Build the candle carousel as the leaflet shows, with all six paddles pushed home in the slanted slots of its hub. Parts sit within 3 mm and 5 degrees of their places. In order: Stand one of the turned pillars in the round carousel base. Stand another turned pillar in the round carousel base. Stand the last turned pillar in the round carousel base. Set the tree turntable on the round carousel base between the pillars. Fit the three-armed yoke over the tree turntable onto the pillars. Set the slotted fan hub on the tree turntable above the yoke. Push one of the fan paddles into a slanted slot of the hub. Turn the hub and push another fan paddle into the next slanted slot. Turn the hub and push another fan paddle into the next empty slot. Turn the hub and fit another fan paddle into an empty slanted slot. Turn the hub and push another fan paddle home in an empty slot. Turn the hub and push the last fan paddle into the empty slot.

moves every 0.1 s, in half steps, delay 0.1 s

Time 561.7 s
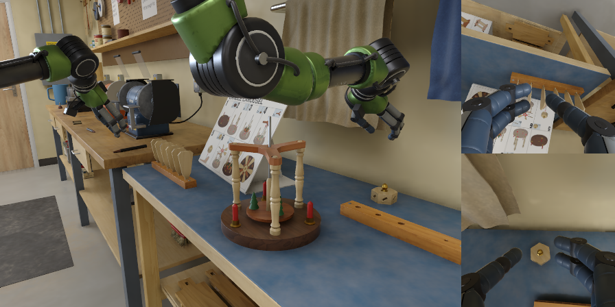C514 R588536459554571545564500423039t500471645i512528646m488528647e498493371 L414535486533587537429497570017t500518646i512483646m488483646e351496388

R498550498e500550500 L498550498e500550500
R498548498e500550500 L498550498e500550500
R498546498e500550500 L497548497e500550502
R500546498e500550500 L500548498e500550502
R500546498e500550500 L498546498e500550502
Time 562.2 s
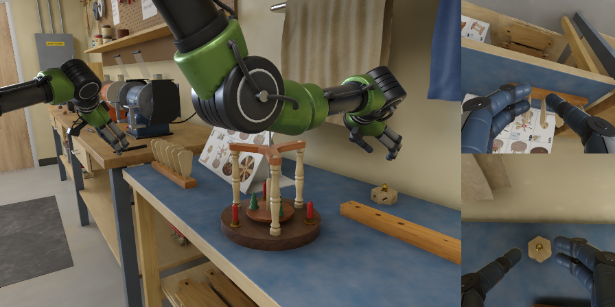C514 R588550459554571545564500423039t500471645i512528646m488528647e498505371 L414549486533587537429497570017t500518646i512483646m488483646e351507387

R500550498e500550500 L498550500e500550502
R498548498e500550500 L498550498e500550502
R498548498e500550500 L500550498e500550502
R498546498e500548500 L500546498e500550502
R498546500e500548502 L498548498e502550502
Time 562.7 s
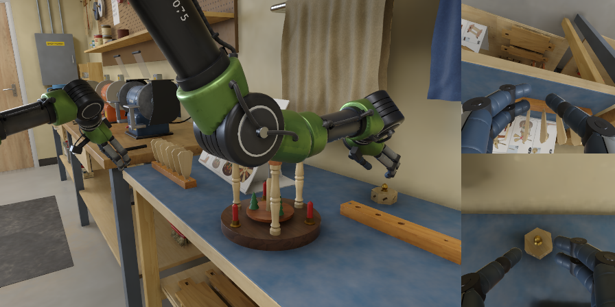C514 R588562459554571545564500423039t500471645i512528646m488528647e498517371 L414561485533587537429497570017t500518646i512483646m488483646e351519387

R500546500e500548502 L498546500e502550502
R500540500e500548500 L498542498e502550502
R500528498e500544500 L500528498e502544502
L500514498
hold
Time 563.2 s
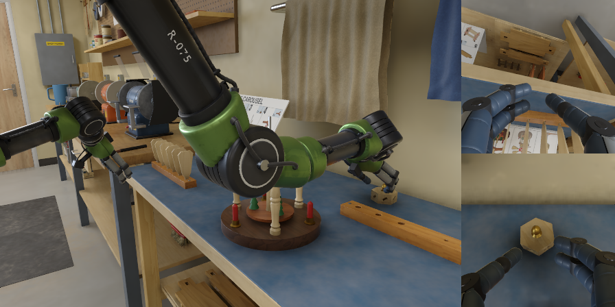C514 R588571459554571545564500423039t500471645i512528646m488528647e498528371 L414570485533587537429497570017t500518646i512483646m488483646e351530388

R498500498
hold
hold
hold
R509510510t500496500i500504500m500504500
R517522521502502498500t500488500i500512500m500512500
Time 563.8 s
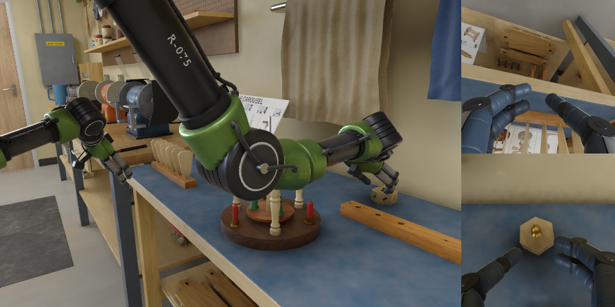C514 R588571459554571545564500423039t500471645i512528646m488528647e498529371 L414570485533587537429497570017t500518646i512483646m488483646e351531388

R524530525t500483500i500517500m500517500
R526532523
R525530519500500500500t500492500
R521528518
R515520513
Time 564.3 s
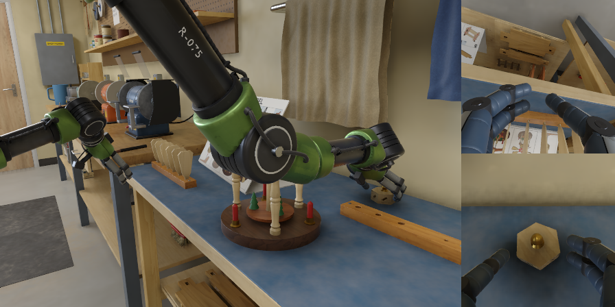C514 R593577463555570545563500422070t500456645i512543647m488543647e504523376 L414570486533587537429497570017t500518646i512483646m488483646e351531388

R508512508
R503506503
R500502500
hold
hold
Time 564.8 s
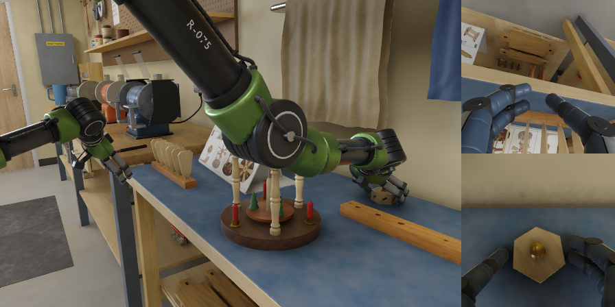C514 R596581466555570545563500422074t500454645i512545646m488545646e508520378 L414570485533587537429497570017t500518646i512483646m488483646e351531388

hold
Rt500505500i500495500m500495500
hold
Rt500505500i500495500m500495500
Rt500505500i500495500m500495500
Rt500505500i500495500m500495500
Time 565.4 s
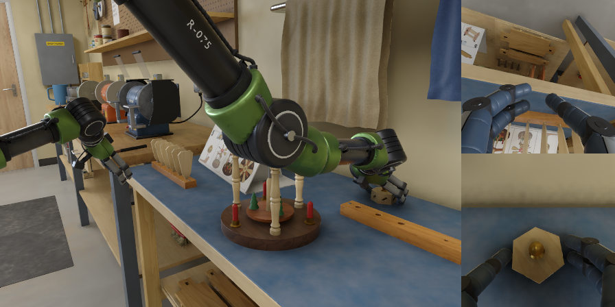C514 R596581466555570544563499422066t500459645i512540646m488544646e508520378 L414570485533587537429497570017t500518646i512483646m488483646e351531388

Rt500505500i500495500m500499500
Rt500505500i500495500
Rt500505500i500495500
Rt500501500i500495500
Rt500507499i500494499m500493500
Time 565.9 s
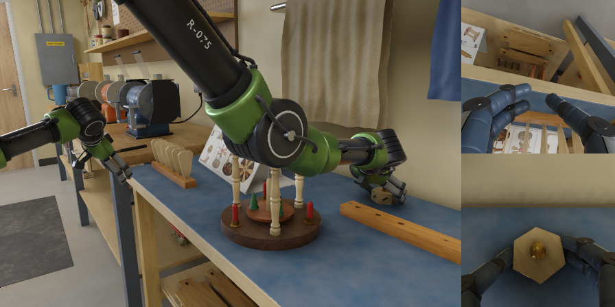C514 R596581466555570544563499422057t500465645i512535647m488543646e508520379 L414570485533587537429497570017t500518646i512483646m488483646e351531388

Rt500515497i500488498m500486500
Rt500523494i500483496m500480498
R496498499t500520494i500481496m500484498
R496492499t500521494i500476495m500486498
R496480499
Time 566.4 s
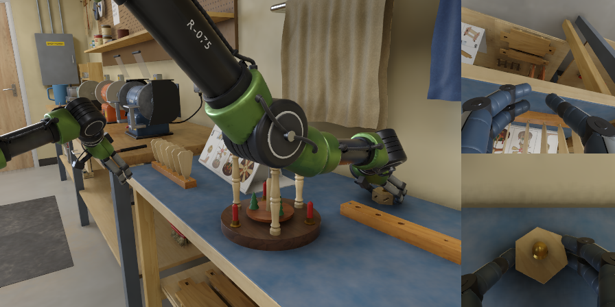C514 R596581466555570544563499422050t500469645i512536647m488537646e508520378 L414570485533587537429497570017t500518646i512483646m488483646e351531388

R498464498
R492452494
R484446483
R465446465500502500500
R447450447502504500500
